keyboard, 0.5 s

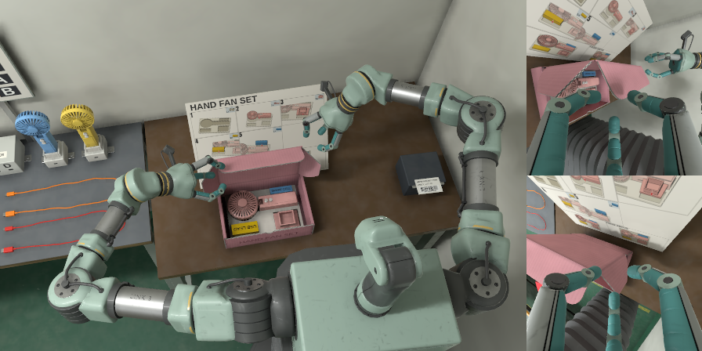R 150 1230 757, -42 91 -7, 91 41 -11, 44, tips 0 -29 146, 26 15 147, -26 15 147. L -121 1217 627, 76 52 40, 29 -81 50, 44, tips 0 30 146, 26 -15 146, -26 -15 147. Base. Camera 2299, 0 89 46, 100 0 0

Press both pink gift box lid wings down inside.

L> a36 f13 w61 k7 e15 j25
